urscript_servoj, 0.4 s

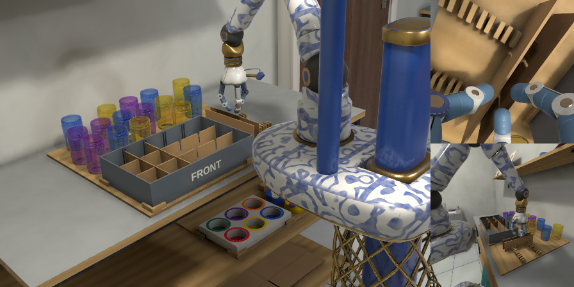R joints 28 39 17 105 -17 39 -91, 505 -121 109, 0 0 -100, 1 100 0, 20, tips 0 -18 147, 16 9 147, -16 9 146. Torso joints 589. Base. Camera -712 1104 803, 66 -61 -43, -70 -72 -5
servoj([0.4946, 0.6781, 0.2956, 1.8252, -0.2917, 0.6824, -1.5958])
rq_move(218)
set_thumb([0.000, -0.018, 0.147])
set_index([0.016, 0.009, 0.147])
set_middle([-0.016, 0.009, 0.146])
set_torso([0.589])
set_base([0.000, 0.000, 0.0000])

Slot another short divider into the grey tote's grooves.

servoj([0.4796, 0.7306, 0.2753, 1.8297, -0.3128, 0.6259, -1.5789])
rq_move(229)
set_thumb([0.000, -0.014, 0.147])
set_index([0.012, 0.007, 0.147])
set_middle([-0.013, 0.008, 0.146])
set_base([0.000, 0.000, 0.0001])
